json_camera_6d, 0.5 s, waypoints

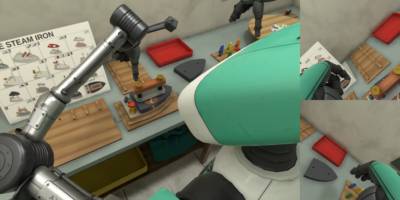R 325 -256 691, 2 66 75, -45 -66 60, 96, tips 15 -12 123, 21 106 124, 4 106 125, -13 107 122, -28 104 102. L -58 -104 625, 1 65 76, 32 72 -62, 55, tips 15 1 125, 15 -94 125, 6 -44 74, -10 -40 66, -21 -39 60. Base. Camera 655, -2 -67 -75
{"right": {"position": [0.325, -0.256, 0.691], "rotation": [-0.892, 0.350, -0.287, -0.452, -0.661, 0.599], "gripper": 0.096, "thumb": [0.015, -0.012, 0.123], "index": [0.021, 0.106, 0.124], "middle": [0.004, 0.106, 0.125], "ring": [-0.013, 0.107, 0.122], "little": [-0.028, 0.104, 0.102]}, "left": {"position": [-0.058, -0.104, 0.625], "rotation": [0.946, -0.253, 0.200, 0.323, 0.715, -0.620], "gripper": 0.055, "thumb": [0.015, 0.001, 0.125], "index": [0.015, -0.094, 0.125], "middle": [0.006, -0.044, 0.074], "ring": [-0.010, -0.040, 0.066], "little": [-0.021, -0.039, 0.060]}, "base": [0.000, 0.000, 0.000]}

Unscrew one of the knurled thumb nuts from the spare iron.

{"right": {"position": [0.325, -0.256, 0.691], "rotation": [-0.892, 0.350, -0.287, -0.452, -0.661, 0.599], "gripper": 0.096, "thumb": [0.015, -0.012, 0.123], "index": [0.021, 0.106, 0.124], "middle": [0.004, 0.106, 0.125], "ring": [-0.013, 0.107, 0.122], "little": [-0.028, 0.104, 0.102]}, "left": {"position": [-0.054, -0.099, 0.649], "rotation": [0.978, -0.172, 0.121, 0.209, 0.748, -0.630], "gripper": 0.046, "thumb": [0.015, -0.005, 0.125], "index": [0.015, -0.085, 0.126], "middle": [0.006, -0.044, 0.074], "ring": [-0.010, -0.040, 0.066], "little": [-0.021, -0.039, 0.060]}, "base": [0.000, 0.000, 0.000]}
